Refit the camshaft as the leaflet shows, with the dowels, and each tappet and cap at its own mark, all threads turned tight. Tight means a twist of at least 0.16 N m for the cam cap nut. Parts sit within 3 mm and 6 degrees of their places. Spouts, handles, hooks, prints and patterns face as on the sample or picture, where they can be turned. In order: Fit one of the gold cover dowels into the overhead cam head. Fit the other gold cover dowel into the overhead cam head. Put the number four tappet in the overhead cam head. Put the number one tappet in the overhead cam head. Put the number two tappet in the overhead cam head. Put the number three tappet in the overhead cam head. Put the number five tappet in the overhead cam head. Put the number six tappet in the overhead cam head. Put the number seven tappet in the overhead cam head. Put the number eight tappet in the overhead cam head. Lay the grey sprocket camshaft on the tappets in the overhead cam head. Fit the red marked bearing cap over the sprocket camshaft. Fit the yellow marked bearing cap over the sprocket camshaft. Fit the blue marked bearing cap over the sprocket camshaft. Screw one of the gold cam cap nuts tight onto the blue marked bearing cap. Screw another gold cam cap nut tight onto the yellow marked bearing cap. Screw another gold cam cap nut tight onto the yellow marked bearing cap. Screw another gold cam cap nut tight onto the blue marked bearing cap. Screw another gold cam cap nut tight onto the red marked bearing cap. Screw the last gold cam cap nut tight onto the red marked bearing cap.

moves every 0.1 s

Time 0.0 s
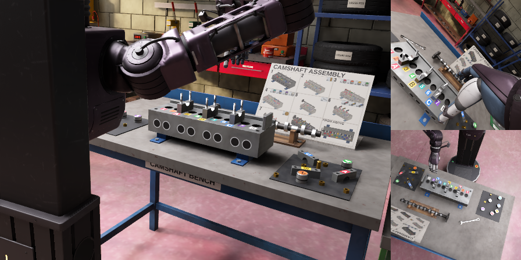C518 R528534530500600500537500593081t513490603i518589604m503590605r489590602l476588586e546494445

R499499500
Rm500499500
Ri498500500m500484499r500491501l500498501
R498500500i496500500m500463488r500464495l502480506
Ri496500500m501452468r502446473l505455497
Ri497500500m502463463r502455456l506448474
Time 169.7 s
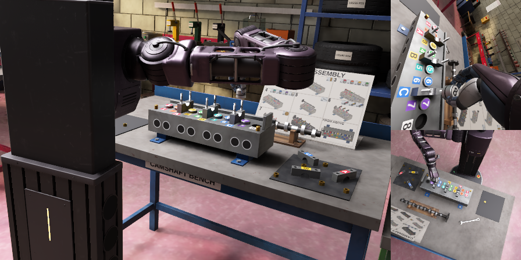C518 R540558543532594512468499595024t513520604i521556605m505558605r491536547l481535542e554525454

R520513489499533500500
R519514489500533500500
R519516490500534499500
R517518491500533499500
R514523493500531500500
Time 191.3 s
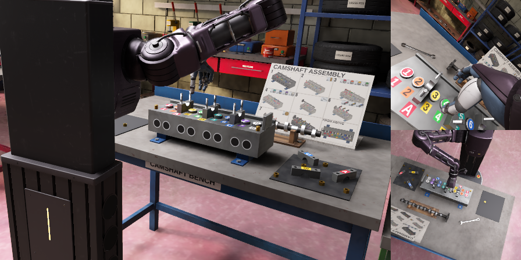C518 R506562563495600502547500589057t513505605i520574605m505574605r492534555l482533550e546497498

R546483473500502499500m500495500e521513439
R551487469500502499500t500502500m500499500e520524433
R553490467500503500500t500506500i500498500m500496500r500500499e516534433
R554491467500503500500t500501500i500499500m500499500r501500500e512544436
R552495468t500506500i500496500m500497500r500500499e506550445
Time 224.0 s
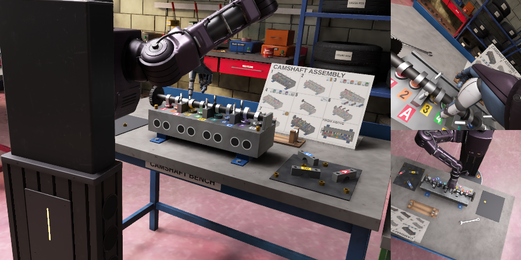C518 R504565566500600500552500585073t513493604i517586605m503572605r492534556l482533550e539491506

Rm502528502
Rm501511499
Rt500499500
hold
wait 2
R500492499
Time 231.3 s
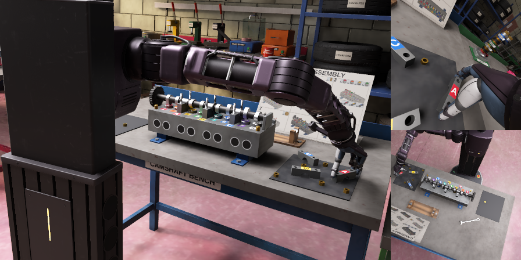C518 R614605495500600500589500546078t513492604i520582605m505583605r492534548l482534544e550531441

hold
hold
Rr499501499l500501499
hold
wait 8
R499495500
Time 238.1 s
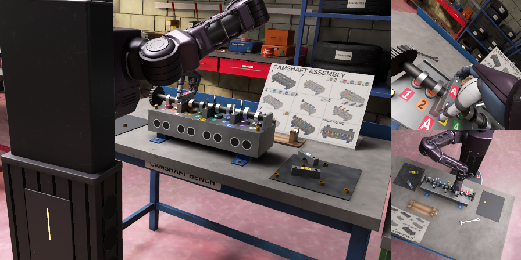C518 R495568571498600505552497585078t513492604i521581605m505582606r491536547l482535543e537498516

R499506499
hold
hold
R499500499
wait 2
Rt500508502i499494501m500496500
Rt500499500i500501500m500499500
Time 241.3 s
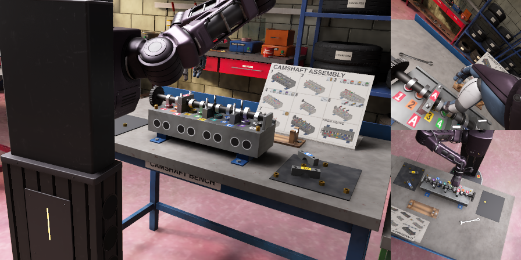C518 R500551567498600505551497586050t513509605i520572605m505572605r491533555l482533550e538487505

R542491466499496500500t500505500i500495500m500495500e528508439
R548502460499496499500i500495500m500495500e533524432
R550509459499496499500t500504500i500499500m500499500l501500500e532541431
R550513460499496499500t500501500i500498500m500497500e528554429
R550515460499496499500t500506499i500497499m500497499e520566429
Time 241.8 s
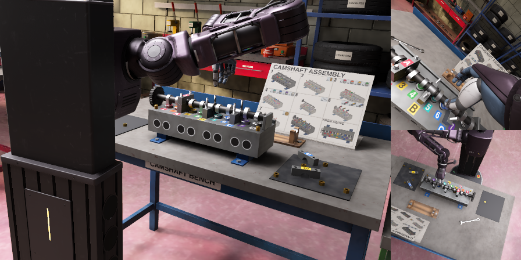C518 R524553547498600504545497590040t513514605i520566605m505566605r491533555l482533550e552501472

R550517460499495499500t500501500i500499500m500499500e510579432
R549518461499495499500t500499500
R549518461498495499500e488584448
R548519461498496499500e479567456
R550518460498496499500e475544457
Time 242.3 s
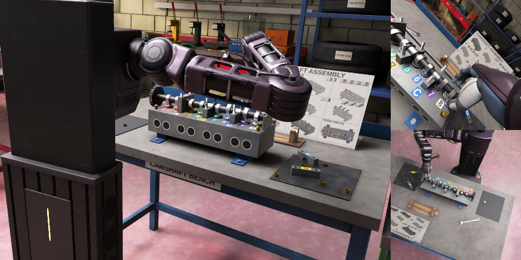C518 R546562529498600503537498593039t513514604i520565605m505565605r491533555l482533550e550540444

R551518459499496499500e474526460
R552519459498496499500e477521468
R551520460498496498500e481518478
R549524462499495498500e484516485
R546529464499495499500
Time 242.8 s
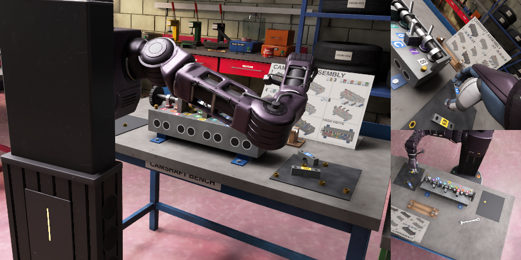C518 R573573507499600501529499596039t513514604i520565605m505565605r491533555l482533550e539551430

R541535468499496499500
R535541473499496499500
R523543482499497499500
R512539491
R504531497499499499500
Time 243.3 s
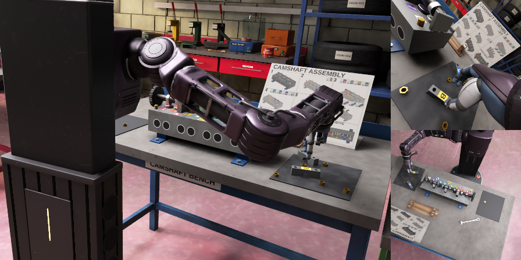C518 R586593497499600500525500597039t513514604i520565605m505565605r491533555l482533550e536557428

R501521500
R499511501
hold
hold
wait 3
R500500502
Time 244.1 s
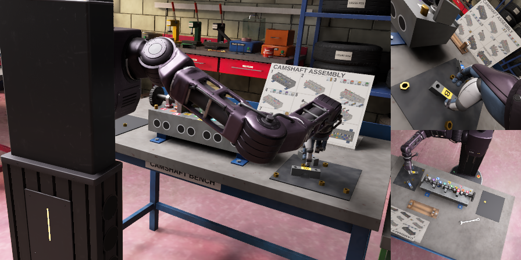C518 R586597497500600500524500597039t513514604i520565605m505565605r491533555l482533550e535558428

hold
hold
hold
R498505500t500505500i500495500m500495500
R498511500
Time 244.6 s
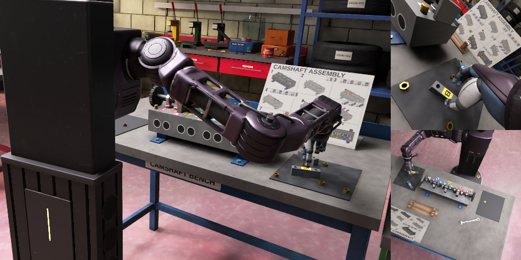C518 R586598497500600500524500597035t513515604i520563605m505563605r491533555l482533550e535558429

R499514500i500495500m500495500
R499513501t500504500i500495500m500495500
R499509501t500504500i500495500m500495500
R499506501t500504500i500495500m500495500
Rt500504500i500495500m500495500
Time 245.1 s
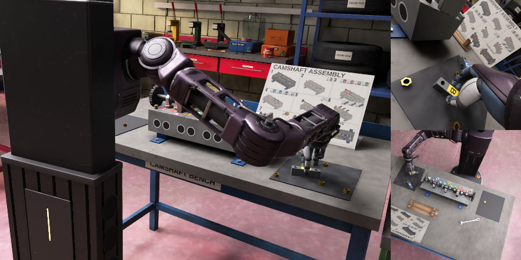C518 R586603497500600500524500597021t513521605i520555605m505556605r491533555l482533550e534560429

Rt500504500i500495500m500495500
Rt500504500i500495500m500495500
Rt500504500i500498500m500499500
Rt500506499i500497499m500497499
Rt501513496i499494498m500494497r500500498l500500498
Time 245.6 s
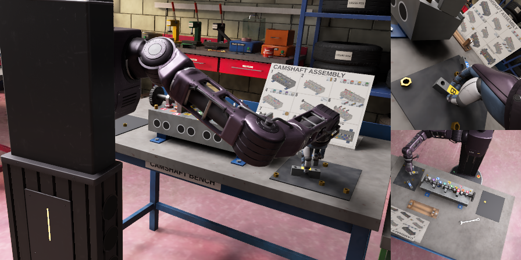C518 R586603497500600500524500597016t513524605i520553606m505553606r491533555l482533550e534560429

Rt501518494i499491497m499491496
R499498501r500500497l501500498
R499494501t501518494i499489497m499490496l501500498
R499486501r500500498
R499477500500499500500t502518494r500500498l500500498
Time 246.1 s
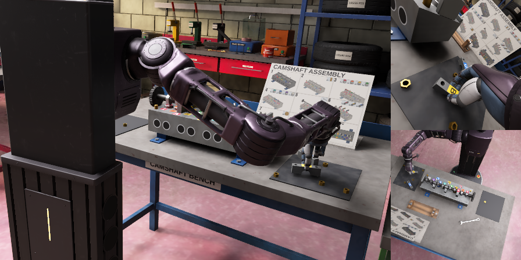C518 R586600497500600500524500597014t513525605i521551606m505552605r492533552l483533547e535560429

R498466501500495500500
R496456503500490500500r500500498l500500498
R491447508500485500500e514476504
R483443515500481500500r500501498l500501498e517470506
R473445524500478500500e518466509
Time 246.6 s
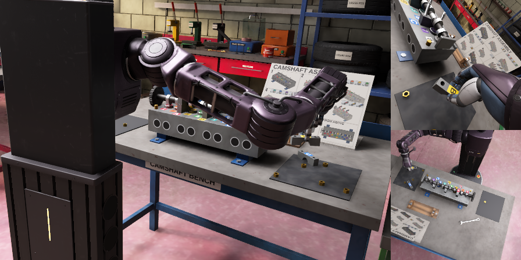C518 R582577501500600500502500600014t513525605i521551606m505552605r492534549l482533544e539551430

R464452531500477500500e518471514
R457461537500476500500e517477518
R453470540500477500500r500501499l500501499e517479522
R451476542500477500500e517478525
R449482543500477501500
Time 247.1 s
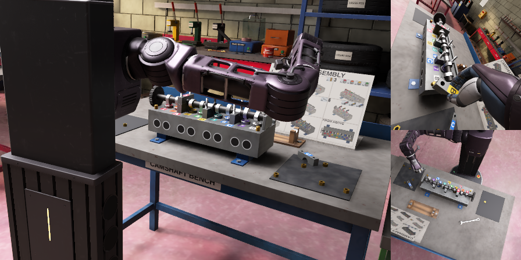C518 R563561517501600500466500594014t513525605i521551606m505552605r492535548l482535543e548538439

R449486543500477501500
R448487544500477501500i497490496r500501499
R447488545500477500500
R448489544500477500500
R449491543501478501500
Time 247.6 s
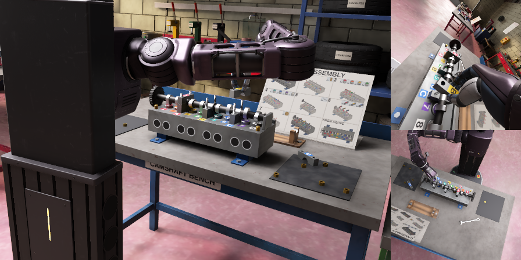C518 R535554541501600499430501571014t513525605i519552606m505552605r492536547l482535543e555521459

R450493543501478501500
R454498539501482501500
R461505533501487500500e493476545
R472511523501493500500e493483531
R486515512501497500500e495491517
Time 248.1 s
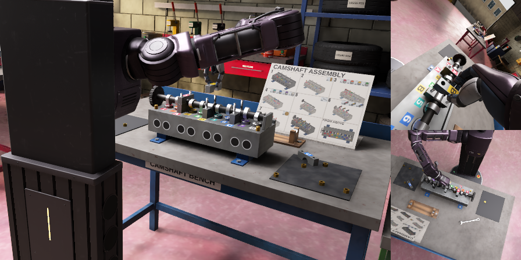C518 R517556557500600499415501552014t513525605i519552606m505552605r492536547l482535543e553506482

R495513504
R499507501
hold
hold
hold
R499501500499499501500
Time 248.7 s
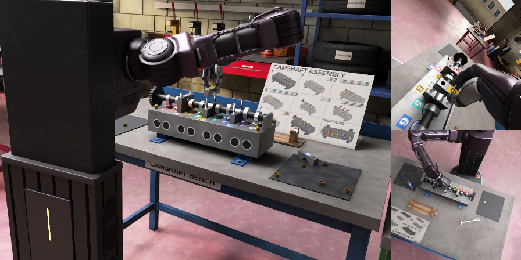C518 R516559557500600500414500552014t513525605i519552606m505552605r492536547l482535543e553506484

R499503499499497502500
R499504499
R499505500
R499506500
R498508500
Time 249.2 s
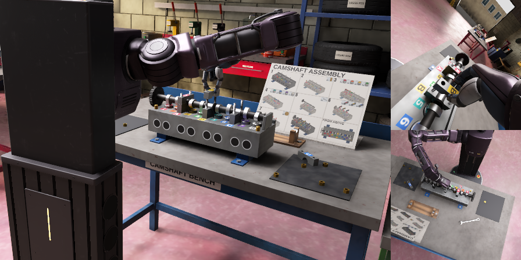C518 R516561557498600499413499550014t513525605i519552606m505552605r492536547l482535543e553507485

R498510500
R499513499e500501502
R499514499e500499501
R499512500e500499501
R499509500
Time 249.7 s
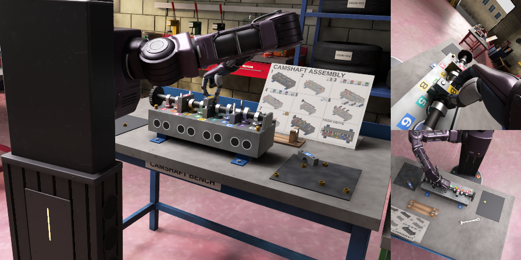C518 R516567557498600499413499550014t513525605i519552606m505551605r492536547l482535543e553508486

R499506500
hold
hold
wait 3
R498499499
hold
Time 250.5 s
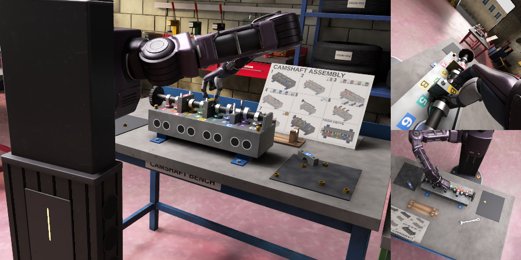C518 R516569557498600499413499550014t513525605i519552606m505551605r492536547l482535543e553508487

hold
hold
Rt500510497i500495498m500496498
Rt501500500i500499500m500499500
Rt500498500i500502500m500502500
Rt500496500i499504500m500504500
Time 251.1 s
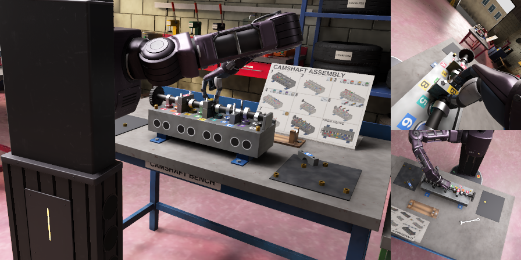C518 R516569557498600499413499550017t513523605i519553606m505552606r492536547l482535543e553508486

R499498499t500494500i500508500m500508500r500500501l500500501
R499496499r500497503l500499504
R499491500t500498500i501504500m500504500r500498505l500499503
R499487500r500499503l501499505
R499483500r500500502
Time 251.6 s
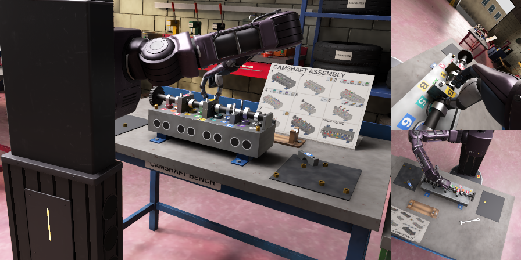C518 R516566557498600499413499550029t513518605i520560606m505560605r492534551l482534546e553507486

R499483500t500501500r500501503l501499503
R499484500l500499502
R498486500r500500503l500500501
Rl500500501
Rm501500500
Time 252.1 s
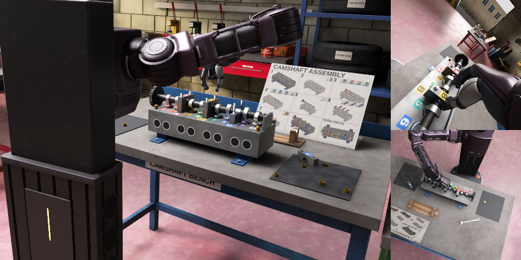C518 R516559557498600499413499550028t513519605i520560606m505560605r492534555l482533550e553505485

R499499500
hold
hold
B500497500
B498488500
R500500499 B496475500
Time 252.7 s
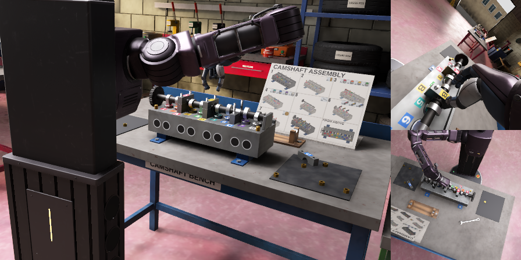C518 R517559557498600499413499550028t513519605i520560606m506560605r492534555l482533550e554505484

B495463500
B494454500
B493448500
B492447500
B493451500
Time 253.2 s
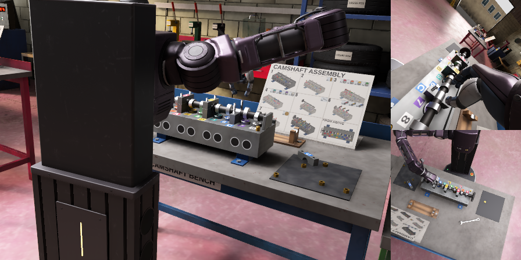C518 R539559544498600499413499550028t513519605i520560606m506560605r492534555l482533550e575505472

B494456500
B495466500
B497478500
hold
hold
